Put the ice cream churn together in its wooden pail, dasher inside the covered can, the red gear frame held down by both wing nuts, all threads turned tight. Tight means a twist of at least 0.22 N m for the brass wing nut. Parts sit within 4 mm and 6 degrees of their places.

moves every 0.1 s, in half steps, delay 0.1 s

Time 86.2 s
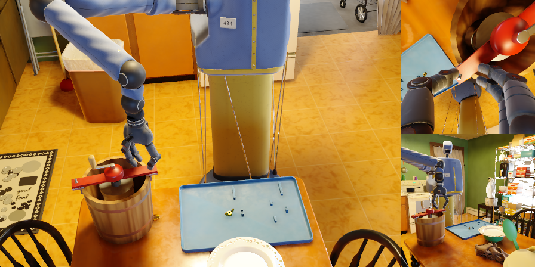C539 R428790567500600500415500552038t500469677i515529678m485529678e357668640

R492498552
R519498551e489502517
R544496531e507494491
R556496507e521494471
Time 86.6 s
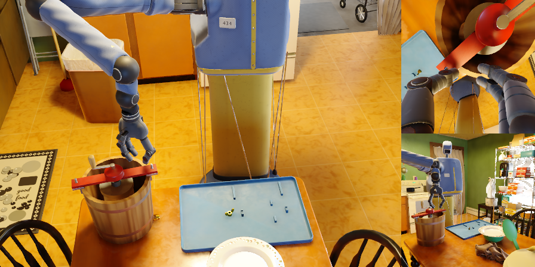C539 R425790576500600500415500552038t500469677i515529678m485529678e352669647

R549498482e529496459
R532498460e528498462
R503498452e517502477
R477498457e505506492
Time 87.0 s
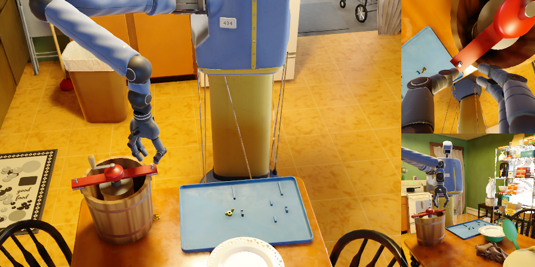C539 R434789573499600500415499552038t500469677i515529678m485529678e358667639

R458496480e488508513
R452496503e473510531
R460498530e466514541
R480498548e468514540
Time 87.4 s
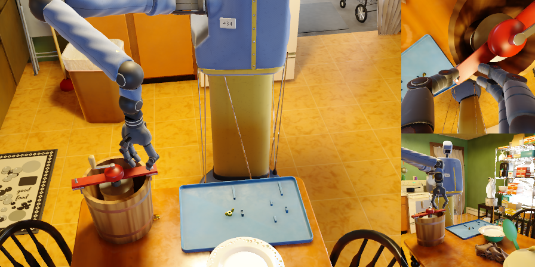C539 R426790567500600500415500552038t500469677i515529678m485529678e356668641

R508498550e481510524
R531498544e496502506
R550496520e516496479
R553496493e525494465
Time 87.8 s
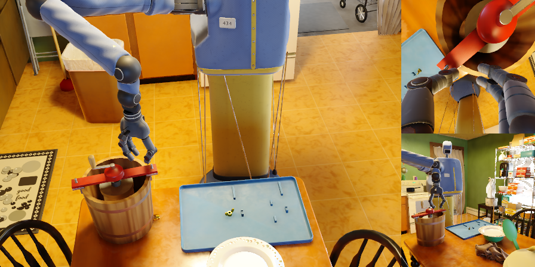C539 R427790577500600500415500552038t500469677i515529678m485529678e352669647

R541498467e529498459
R519498454e524500467
R489498455e510504486
R466498466e493508505
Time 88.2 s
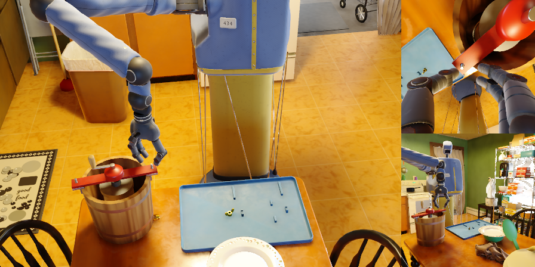C539 R434790571499600500415499552038t500469677i515529678m485529678e359667638

R452496492e478508526
R453496518
R471496541
R495498553
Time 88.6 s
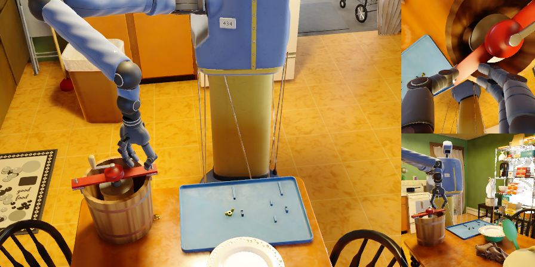C539 R425790568500600500415500552038t500469677i515529678m485529678e355668643

R521498545
R542498533
R553498506
R550498479e531490458
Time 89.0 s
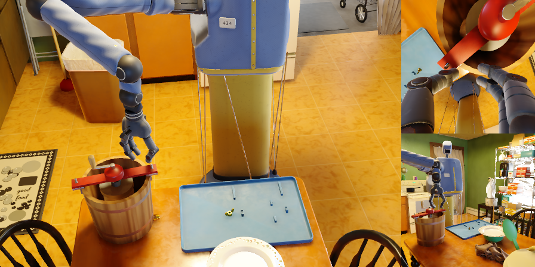C539 R428790577500600500415500552038t500469677i515529678m485529678e353669646

R529498459
R504498454
R476498464
R464496479
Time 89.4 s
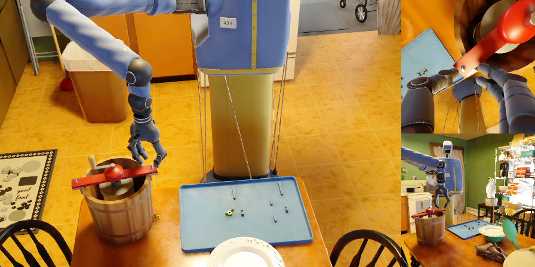C539 R434790570499600500415499552038t500469677i515529678m485529678e359667638

R501496497
R546498508
R546498508e519496478
hold
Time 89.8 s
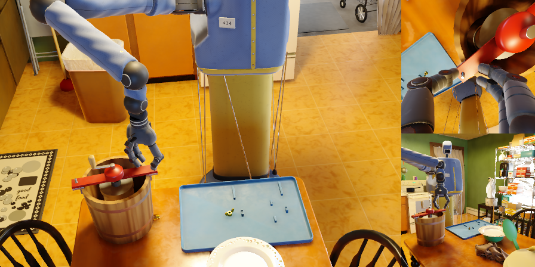C539 R434791568500600500415500552038t500469677i515530678m485530678e360668637

hold
Rt500504500i500495500m500496500
Rt500505500i500494500m500495500
Rt500505500i500494500m500495500
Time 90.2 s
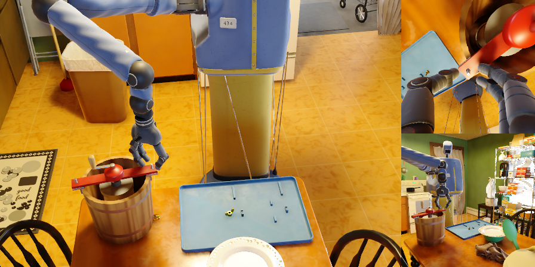C539 R436791568500600500415500552037t500470677i515529678m485529678e361667636

Rt500505500i500495500m500495500
R504496500t500506498i500495498m500495498
Rt500502500i500498500m500497500
hold
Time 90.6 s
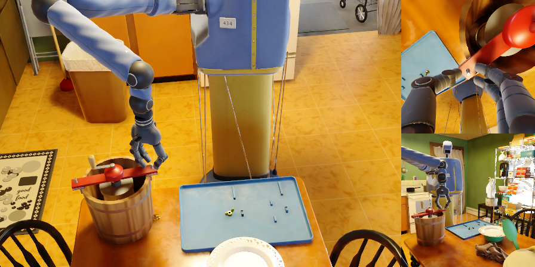C539 R436791568500600500415500552023t500477676i515522678m485523678e361667636

Rm500500501
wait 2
R505490502t500492500i500509500m500508500
R507480502t500483500i500517500m500517500
R520470501498496501500t500476500i500524500m500524500
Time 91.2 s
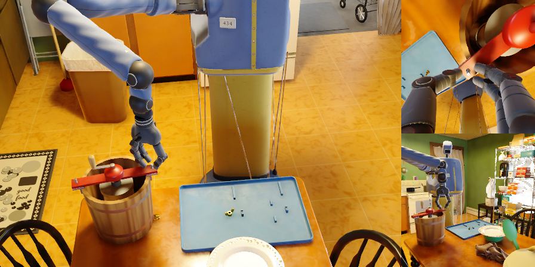C539 R436790568500600500415500552025t500475677i515523678m485523678e361667636

R540466498494492502500t500474500i500527500m500527500
R567472492486486503500t500473500i500527500m500527500
R589486488481480505500t500475500i500528500m500528500e541482461
R601510490477476507500t500473499i500527499m500525499e553490448
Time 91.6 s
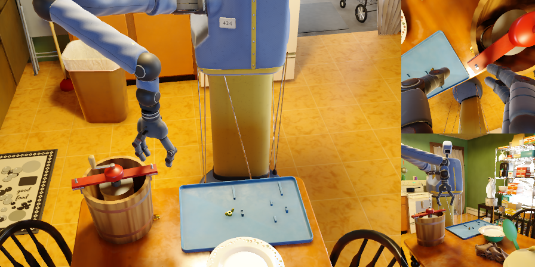C539 R444784566499600495412501547085t500445677i515553679m485553679e364663633

R603532489473472508500t500472499i500525499m500527499e553508442
R589560488469468508500t500482501i500520499m500521499e545536443
R569582485466466506500t500490500e531554452
R540598483466466506500t500496500e513576465
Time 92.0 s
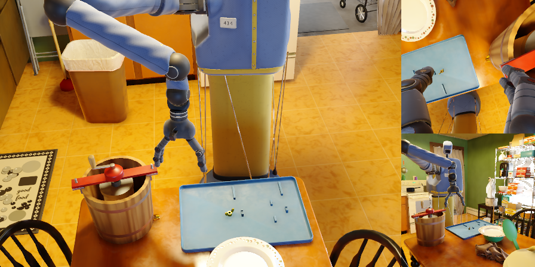C539 R465791562495597475404502527152t500412677i515586678m485586678e377664620

R521604481466468506500e489588483
R501604487472474504500e477596496
R487598494482484503500e469590508
R477594502490492502500e464580518
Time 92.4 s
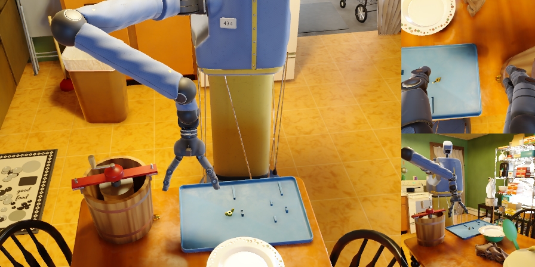C539 R470813558499589454400500503152t500408677i515590678m485591678e380679613

R474588505e464580522
R475578507e453592533
R475566507497500499500e454586537
R479548508
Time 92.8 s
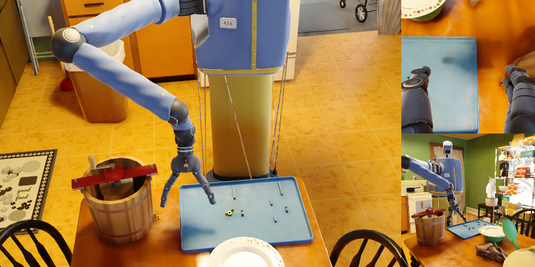C539 R466832558499587451400499500152t500408677i515590678m485591678e374696615

R488532507
R496508501
hold
hold
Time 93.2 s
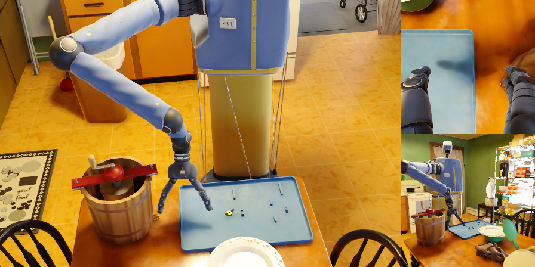C539 R463840559500587450400500499152t500408677i515590678m485591678e371704618

hold
hold
hold
hold
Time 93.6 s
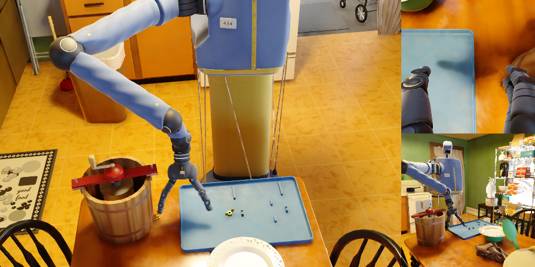C539 R463840559500587450400500500152t500408677i515590678m485591678e370704619

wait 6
R496498506e487514516
R491498510500498500500e471520526
R488498513e465524532
R488496513e469524531
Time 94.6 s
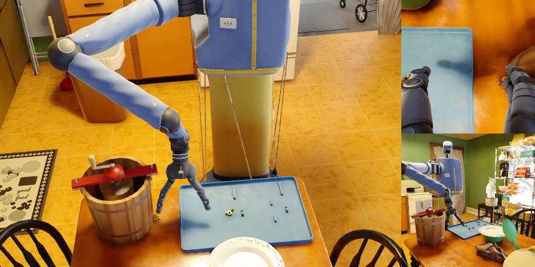C539 R461840560501587450400500499152t500408677i515590678m485591678e368706621

R493498509498498501500e481516522
Re492508512
hold
hold
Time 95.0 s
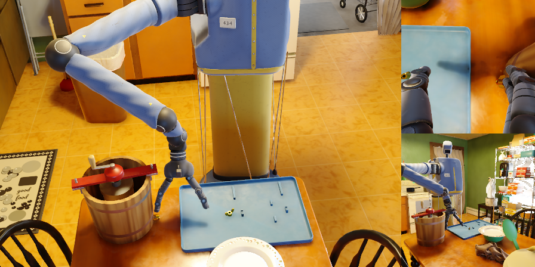C539 R460840561501587450400500498152t500408677i515590678m485591678e364709625

R501502502
R501508502
R501516502
R501522502
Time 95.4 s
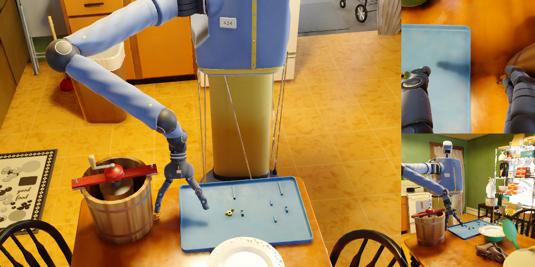C539 R459842561501587450400500498152t500408677i515590678m485591678e364710625

R501526502
R501524504
R503516503
R503508501
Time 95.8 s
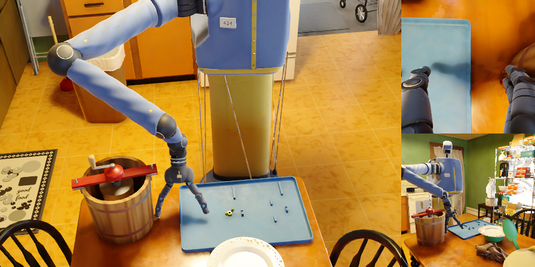C539 R459848561501587450400500498152t500408677i515590678m485591678e365713625

R501502502
hold
hold
hold
R503500501
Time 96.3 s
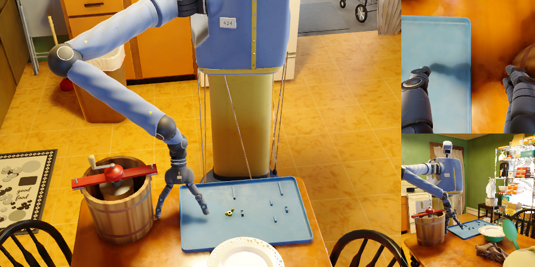C539 R459849561501587450400500498152t500408677i515590678m485591678e365714625

R503502501
R503502501
hold
hold
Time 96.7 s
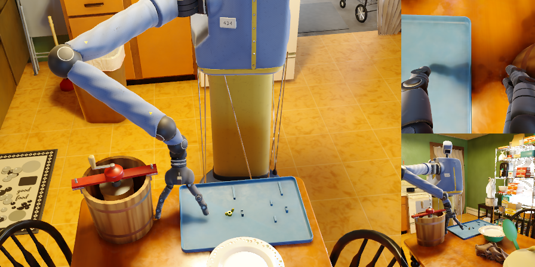C539 R459849561501587450400500498152t500408677i515590678m485591678e365715625

R503500501
R503502501
Rm500499501
hold
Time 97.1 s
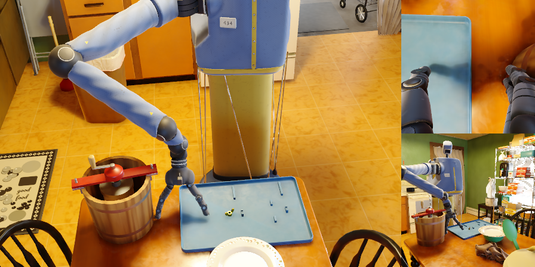C539 R459850561500586450400499498152t500408677i515590678m485592677e365715624

hold
Rm500498501
R503500503
R507500502m500498501
R511500502m500497501
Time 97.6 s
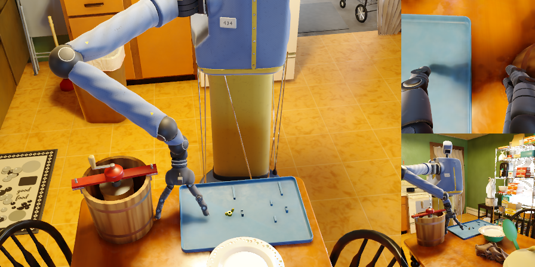C539 R459850561500586450400499498152t500408677i515590678m485591678e366715624

R516500503e505502496
R520502503e508504493
R520502503m500494502e506504493
R518498504m500493503
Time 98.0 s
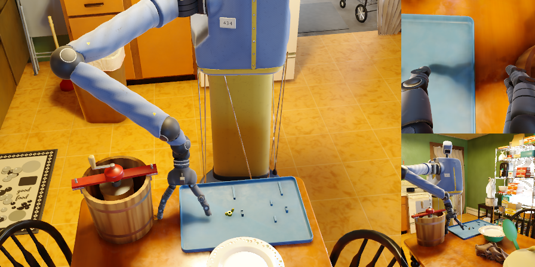C539 R462850561500586450400499498152t500408677i515590678m485594677e368715622

R517494504500500496500m500491504
R510486503m500491504
R501476502m500498501
R492468501m500502499
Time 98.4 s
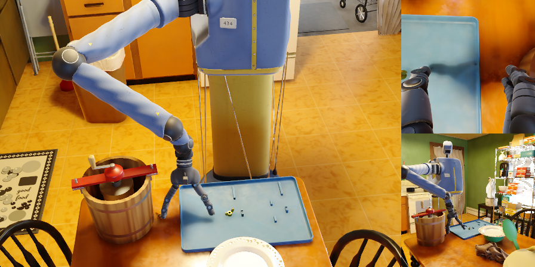C539 R464849561501587450400500498152t500408677i515590678m485587680e369715620

R485468501m500504498
R485474499
R489480500
hold
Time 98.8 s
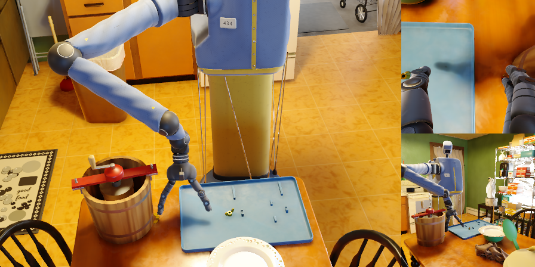C539 R461843561501587450400500498152t500408677i515590678m485590678e366711624

R500496500
hold
hold
R499500503
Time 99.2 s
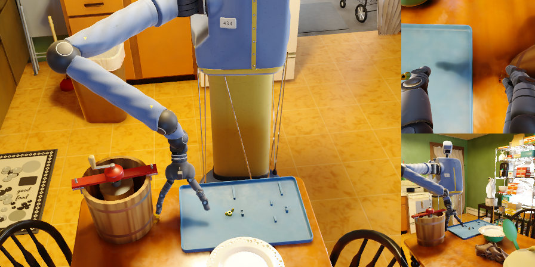C539 R461842561501587450400500498152t500408677i515590678m485590678e365711624

R496506500
R492514497
R491520493
R492522497
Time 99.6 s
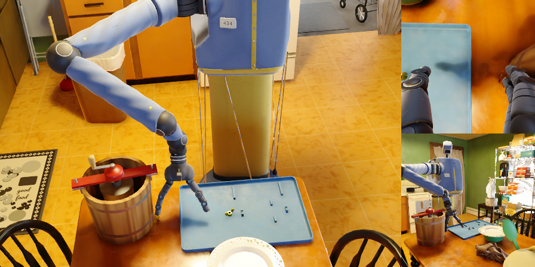C539 R459844560501587450400500498152t500408677i515590678m485590678e364712625

R495520498
R498514501
R503508501
R503502503
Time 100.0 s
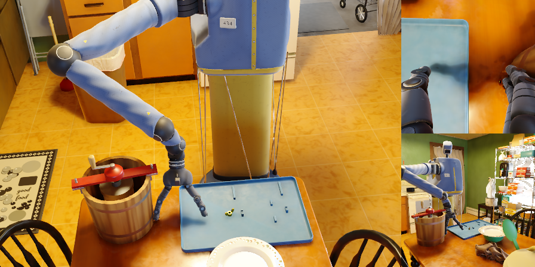C539 R458849559501587450400500498152t500408677i515590678m485590678e364715626

hold
hold
hold
R505500502
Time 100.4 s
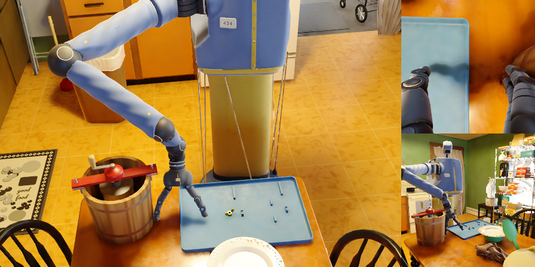C539 R458850559501587450400500498152t500408677i515590678m485591678e364715626

R509500501m500499501
R513498501
R518498502500502500500m500497502
R518500502m500496502e510502488
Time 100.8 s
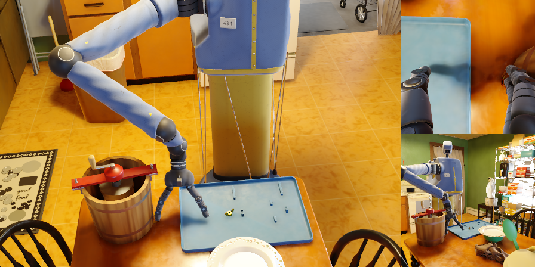C539 R459850559501587450400500498152t500408677i515590678m485593677e365715624

R518502502m500495502e507504491
R515502501m500494502e506504493
R516504503m500493502
R516502503m500492503
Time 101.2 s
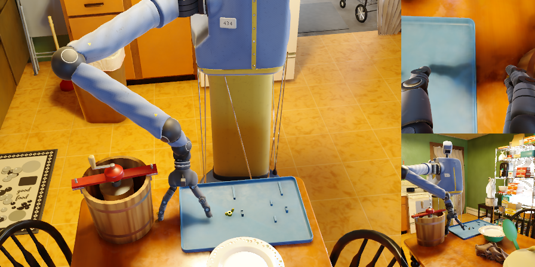C539 R463850559500587450400498498152t500408677i515590678m485594677e369715621

R513498501m500492503
R509486501m500492503
R503476501m500492503
R492470501m500496501
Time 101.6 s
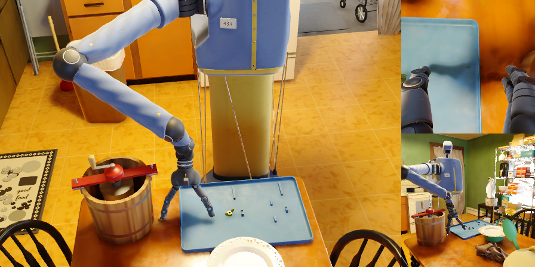C539 R465849559500587450400499498152t500408677i515590678m485587679e371715619

R484468502m500503499
R482472503m500505498
R484478502
R490488502
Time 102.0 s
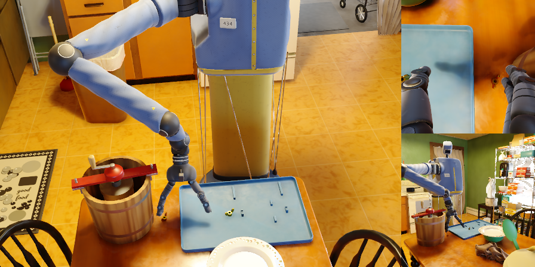C539 R461843559501587450400500499152t500408677i515590678m485589679e367712623

R498494501
hold
hold
R506502504
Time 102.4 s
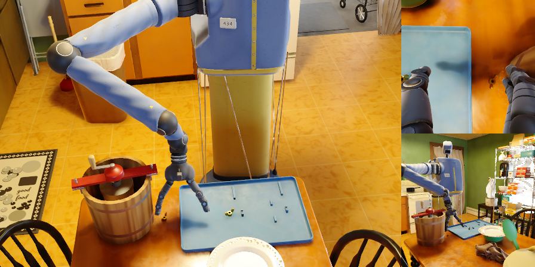C539 R460842559501587450400500498152t500408677i515590678m485590678e365711624

R512506504
R518512502500498500500
R520518503
R516522503
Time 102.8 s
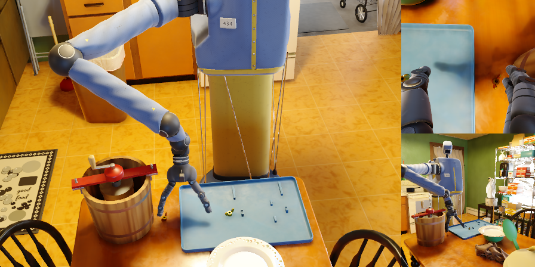C539 R462845559501587450400500498152t500408677i515590678m485590678e367712623

R510522503
R505520502e502514499
R503518501e502510499
R503512501e501510502
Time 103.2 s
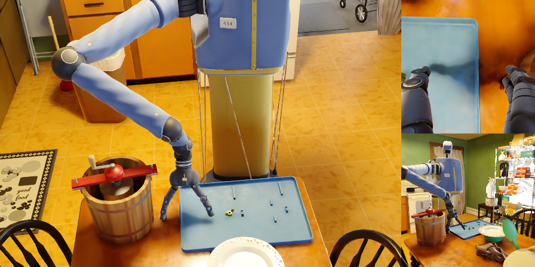C539 R464850560501587450400500498152t500408677i515590678m485590678e369716621

R503508501e499508503
hold
hold
Rm500499501
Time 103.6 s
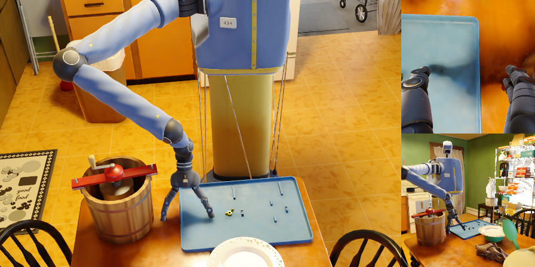C539 R464851559500587450400499498152t500408677i515590678m485591677e370716620

hold
hold
R500502500
R500500496501498497500m500498501
R501500485500496496500
